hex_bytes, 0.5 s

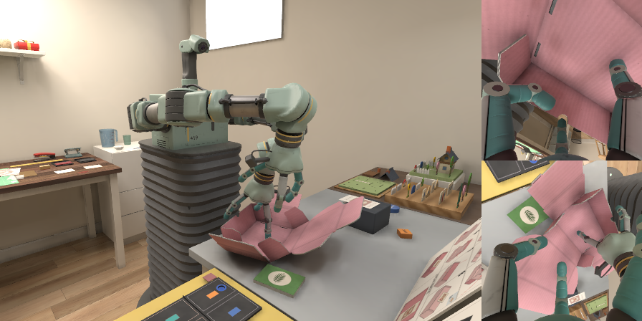R 92 253 671, -9 97 21, 8 -20 98, 102, tips 0 -34 146, 95 55 129, -29 17 146. L 38 389 854, -20 95 23, 54 30 -78, 109, tips 0 86 146, 17 -9 108, -71 -41 146. Base. Camera 1236, 0 22 97, 100 -1 0

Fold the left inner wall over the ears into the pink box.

8048047FF8008008004958008008008008008008008008007F980B8747BA81A7FE3AE800801801800800800800800800800800800
